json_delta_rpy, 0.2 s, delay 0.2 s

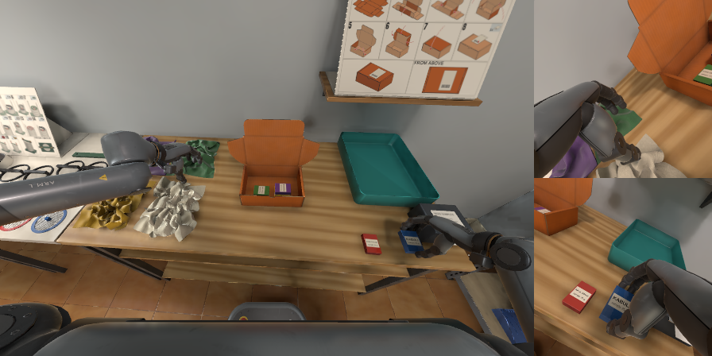R 320 -425 888, 1 25 -97, 100 -4 0, 57, tips 17 9 124, 27 84 125, 6 83 124, -15 77 121. L 534 259 955, 9 -2 -100, -95 28 -9, 70, tips 16 -4 124, 27 -90 125, 6 -90 125, -16 -91 121. Base. Head 0 50. Camera 127 0 1398, 64 0 -77, 0 -100 0

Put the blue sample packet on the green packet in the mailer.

{"right": {"position": {"x": 41.0, "y": 21.4, "z": 6.4}, "grip": 0.44}}
